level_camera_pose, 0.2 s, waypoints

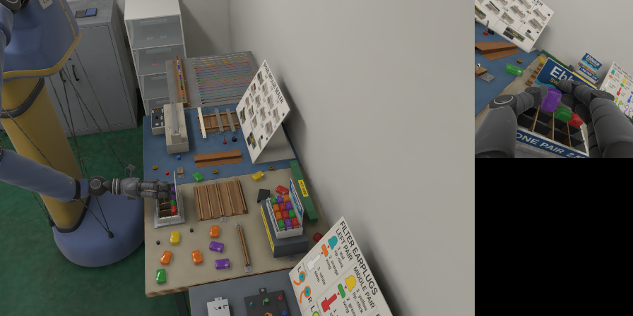R -300 1107 1069, 98 17 11, 18 -50 -85, 21, tips 0 -22 176, 15 17 177, -15 24 178. Base. Camera 1188, -2 67 74, 100 3 0
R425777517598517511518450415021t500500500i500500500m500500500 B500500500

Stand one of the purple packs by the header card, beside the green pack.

R425777517598517513519456412017t500501500i500502500m500495499
